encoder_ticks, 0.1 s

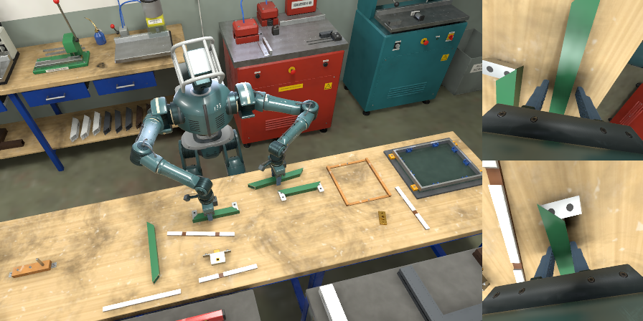R joints 102 18 -116 81 -75 71 148, 517 -78 916, 1 0 -100, -100 2 -1, 30. L joints 80 66 -86 118 84 -88 -32, 391 278 919, 0 1 -100, -100 -9 0, 52. Torso joints 390. Base. Camera 1445 -69 2250, -67 11 -73, 22 97 -5
3206,2253,733,2964,1196,2853,3737,30,2962,2795,1069,3395,3003,1049,1681,52,390,0,0,2048

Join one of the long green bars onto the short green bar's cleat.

3204,2252,732,2965,1194,2850,3738,0,2957,2797,1067,3394,2998,1054,1679,52,390,0,0,2048
